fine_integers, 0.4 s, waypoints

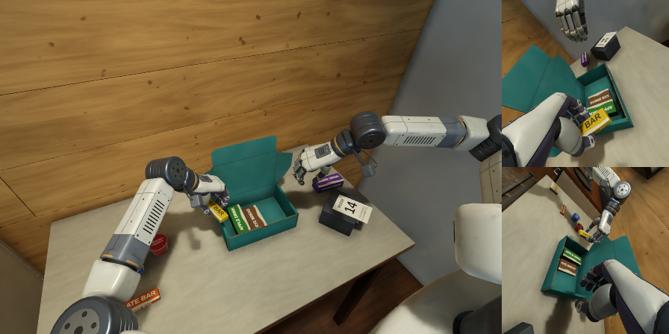R 514 -96 211, 22 -7 -97, 37 93 1, 25, tips 15 27 124, 21 67 125, 4 67 125, -13 68 122, -27 69 110. L 587 182 147, 0 0 -100, -23 97 0, 27, tips 15 -25 124, 21 -67 125, 4 -67 125, -13 -66 122, -28 -65 109. Base. Camera 100 296 743, 68 -32 -66, -43 -90 0
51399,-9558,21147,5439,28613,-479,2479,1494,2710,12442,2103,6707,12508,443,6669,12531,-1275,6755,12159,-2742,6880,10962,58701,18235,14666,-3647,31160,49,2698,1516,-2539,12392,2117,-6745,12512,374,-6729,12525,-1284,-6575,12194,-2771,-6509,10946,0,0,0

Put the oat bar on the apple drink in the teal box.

51396,-9566,21145,5438,28614,-471,2479,1543,2689,12369,2100,6703,12509,440,6675,12528,-1275,6690,12155,-2746,6897,10963,59083,10343,11164,760,31374,84,1203,1447,-3359,12208,2110,-6328,12426,382,-6551,12468,-1259,-6324,12131,-2764,-6502,10946,1,23,1
